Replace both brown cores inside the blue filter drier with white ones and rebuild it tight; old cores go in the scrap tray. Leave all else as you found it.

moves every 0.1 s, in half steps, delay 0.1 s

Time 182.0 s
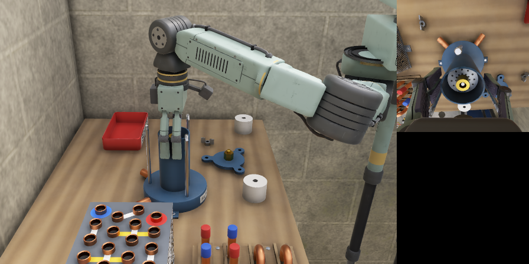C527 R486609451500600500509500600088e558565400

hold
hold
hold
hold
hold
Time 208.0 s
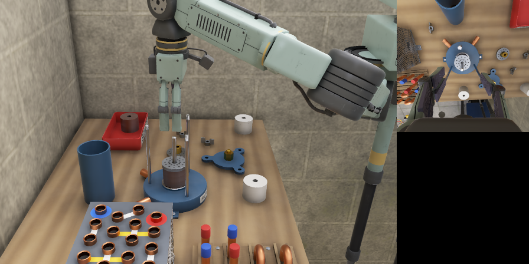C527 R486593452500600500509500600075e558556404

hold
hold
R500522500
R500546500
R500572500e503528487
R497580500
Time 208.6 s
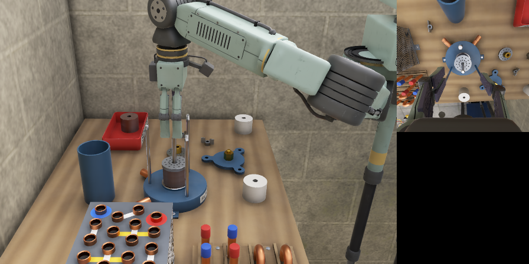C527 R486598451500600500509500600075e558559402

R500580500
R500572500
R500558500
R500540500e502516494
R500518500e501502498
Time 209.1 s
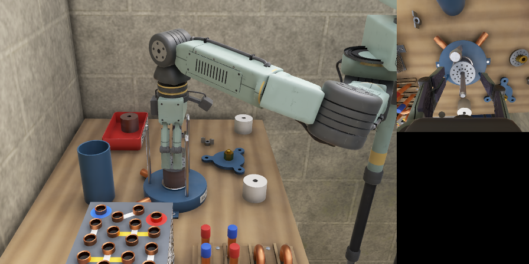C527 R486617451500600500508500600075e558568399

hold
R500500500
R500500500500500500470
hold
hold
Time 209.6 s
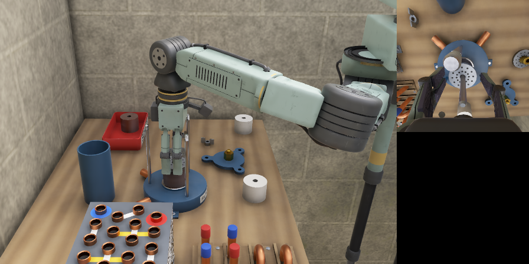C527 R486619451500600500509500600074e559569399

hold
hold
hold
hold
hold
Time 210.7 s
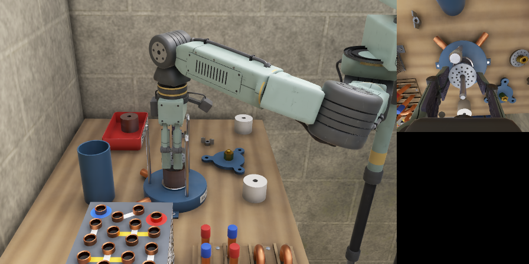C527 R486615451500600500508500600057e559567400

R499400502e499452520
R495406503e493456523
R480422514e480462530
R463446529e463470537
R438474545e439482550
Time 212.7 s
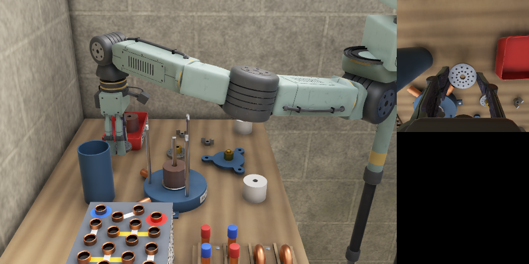C527 R448626480501600500509500600057e524572432

R490528505
hold
R500500500
hold
R500502500
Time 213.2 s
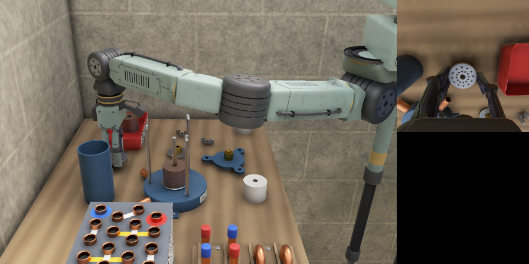C527 R446633482500600500508500600057e522576434

R500512500
R500524500
R500530500
R500528500
R500518500
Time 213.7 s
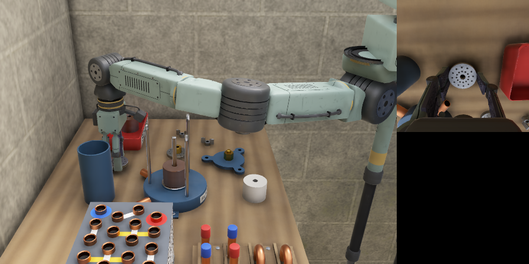C527 R445637481500600500509500600057e522578433

hold
hold
R500502500500500500515
hold
R500502500
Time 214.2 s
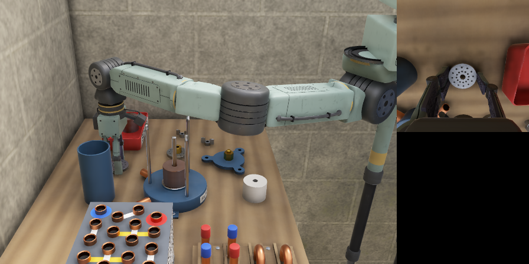C527 R446639482500600500509500600058e522579433

hold
hold
hold
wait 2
R501476498
R503450497e506470500
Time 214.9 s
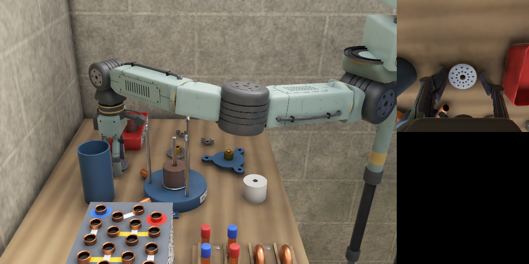C527 R446640482500600500509500600072e522579433

R511418491e515454492
R521400484e520448486
R534388476e525446479
R540380471e534440476
R544380467e539438476
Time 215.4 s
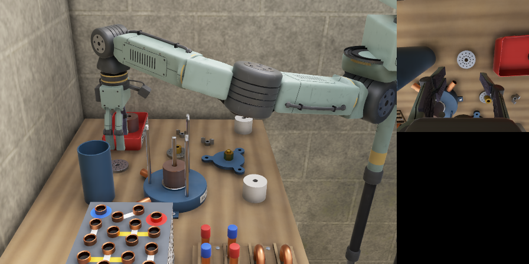C527 R451616478500600500509500600072e525568430

R548380465e541440477
R562394455e551448465
R575416443e564460449
R591448430e580476431
R600474425e590490422
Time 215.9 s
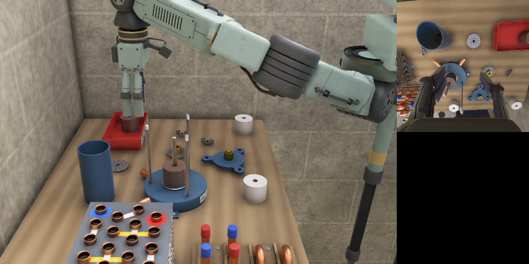C527 R466590466499600500509500600072e538554421

R594498430e588502428
R579512441e577508440
R551526462
R527534481
R508526494
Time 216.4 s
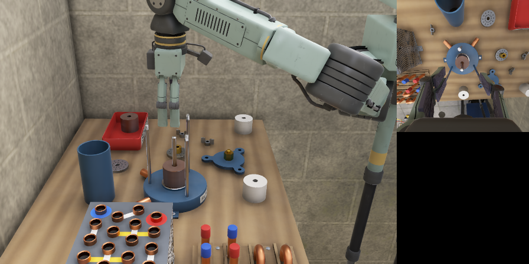C527 R485591452499600500509500600072e558554405

R501512498501500498500
R500502500
hold
R498504499
R498520499
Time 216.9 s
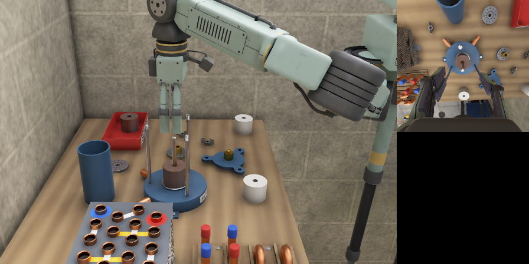C527 R486594452500600500509500600072e559557404

R500538500
R500556500
R500568500e503528487
R500576500e503530487
R500580500e502532488
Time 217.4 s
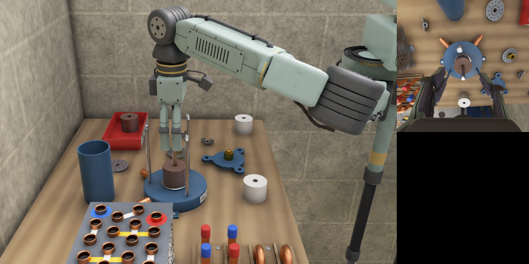C527 R486606451500600500509500600072e559562401

R500572500
R500560500
R500544500
R500532500
R500516500
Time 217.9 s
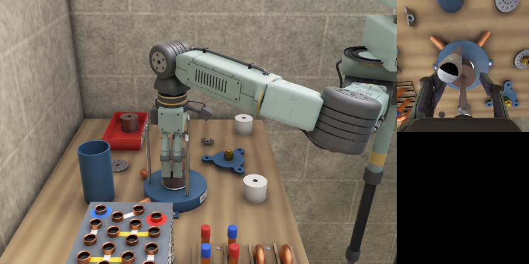C527 R486622452500600500509500600072e559570399

hold
hold
R500500500500500500478
hold
hold
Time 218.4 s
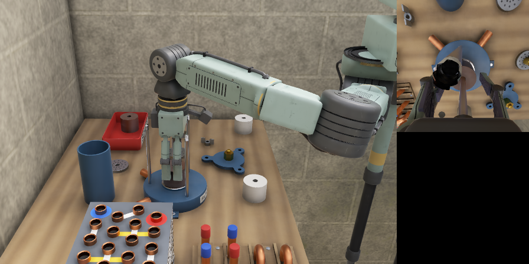C527 R486623451500600500509500600069e559571399

hold
hold
R500500500500500500493
hold
hold
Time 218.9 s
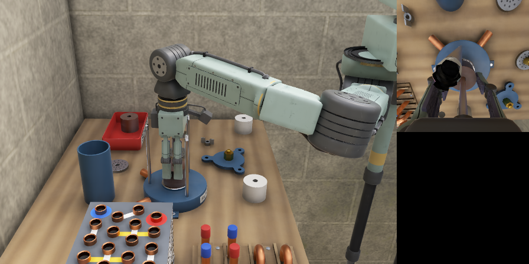C527 R486623452500600500509500600054e559571399

R500476500
R500452500e503472505
R500424500e501458511
R500412500e498456514
R500404500e500454516
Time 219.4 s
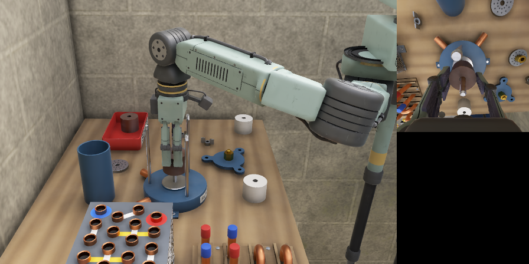C527 R486612451500600500509500600054e559566400

R500404500e501454517
R500406500e496458520
R497406503e493458523
R491424513e485462527
R484446528e476468532
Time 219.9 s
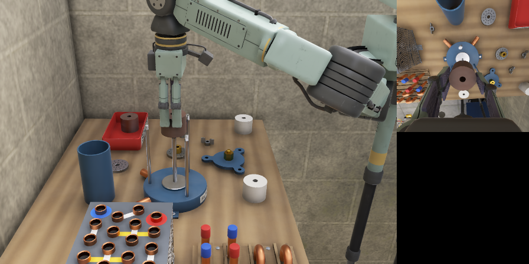C527 R486588452500600500509500600054e558555404

R469480552e458482538
R453504573500498500500e441492547
R442528593500496500500e428502557
R437540602499496502500e424508564
R436548606500496503500e423514569
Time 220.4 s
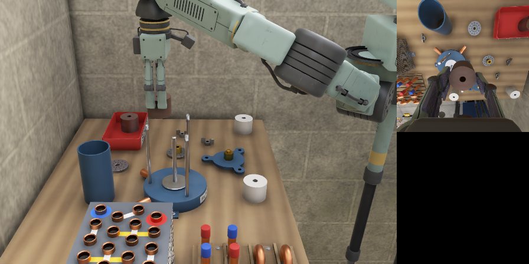C527 R475587469501600500507500600054e546551415

R437552602500496503500e428520570
R439556600e429526574
R436560603502496501500e434528581
R436560603
R439560600502496501500
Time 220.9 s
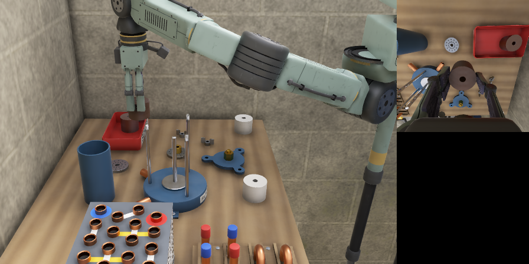C527 R459601495501600500504500600054e527556435

R441556594
R447550584500496503500
R461538561e473520569
R474526543e484512550
R485512521
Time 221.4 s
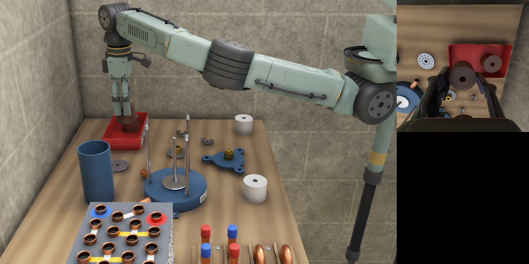C527 R446613516501600500501500600054e515565458

hold
R498500499500500500500
hold
hold
R502516501
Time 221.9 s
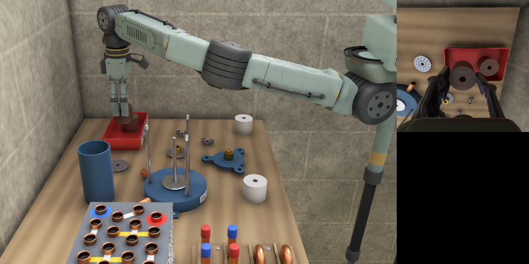C527 R445614517500600500501500600054e514565461

R502534501
R500552500
R500556500
R502556501e496522492
R500544500e498514493
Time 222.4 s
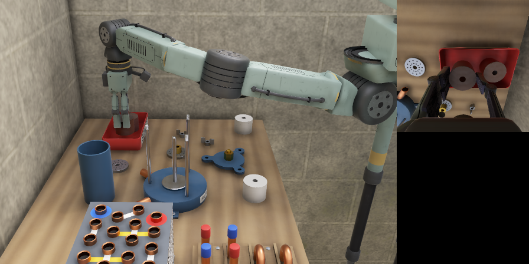C527 R445625518500600500501500600054e514570459

R501532498
R500522497
R500512500
hold
hold
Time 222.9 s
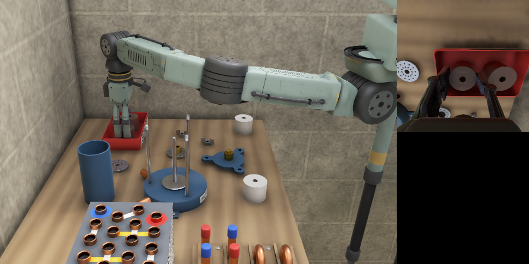C527 R445631518500600500501500600054e513573458

R498500499
hold
hold
hold
R500500500500500500510
hold
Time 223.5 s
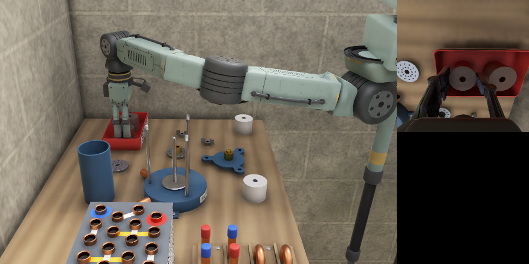C527 R445631518500600500501500600054e513573458

hold
hold
hold
hold
R502476501
R506454502
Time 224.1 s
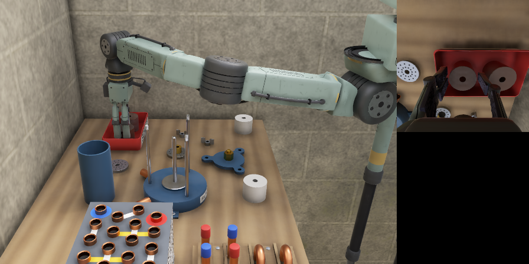C527 R445631518500600500501500600064e513573458

R519440506500504500500
R540448508500508500509
R572468517500514500500e517470462
R601486523500518500500e520472452
R621500527498522499500e521482450
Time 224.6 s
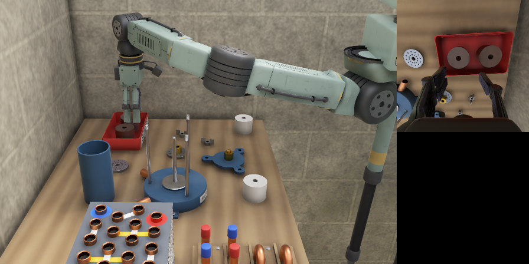C527 R456620520500600500509500600072e515567454

R633504529500526497500e520486454
R639504531500528497500e518490460
R640504533501528498500e515490470
R639504531501526498500e511490481
R639504531500526497500e506490492
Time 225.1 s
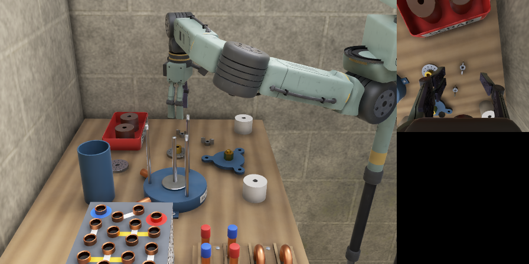C527 R490620528499600500531500595073e520563443

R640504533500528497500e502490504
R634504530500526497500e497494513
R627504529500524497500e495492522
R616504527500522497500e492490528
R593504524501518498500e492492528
